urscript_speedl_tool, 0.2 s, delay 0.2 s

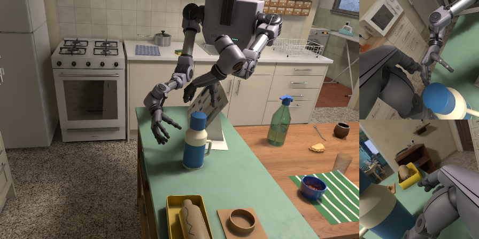R 21 636 1086, 79 43 -44, -48 -1 -88, 96, tips 16 -12 123, 26 106 124, 5 106 125, -16 107 121, -39 99 105. L 121 448 1032, 0 100 0, 92 0 -40, 90, tips 15 7 124, 25 -95 127, 5 -101 125, -16 -100 122, -38 -95 107. Base. Camera 1582, 4 46 89, 100 -8 0

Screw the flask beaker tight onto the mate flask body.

halt
